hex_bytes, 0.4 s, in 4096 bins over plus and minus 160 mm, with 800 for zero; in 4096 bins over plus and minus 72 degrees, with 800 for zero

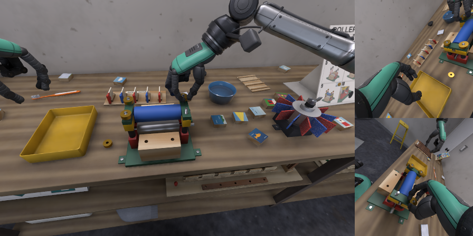R 26 245 328, 0 100 0, -100 0 -6, 9, tips 18 35 122, 29 53 121, 3 65 125, -10 40 62, -21 40 56. L -326 196 273, -1 100 -1, -31 -1 -95, 37, tips 15 -20 124, 24 -72 125, 6 -73 125, -10 -40 66, -22 -39 60. Base. Head -7 36. Camera 393, 1 71 70, 100 -2 0

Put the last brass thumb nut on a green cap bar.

80780A7FE8027FBB50FFF7C26FC8E98188A485C8048808628018067D87F98047E18008008008008008009C6800800800800800800800800800800800800800800800800800800800800
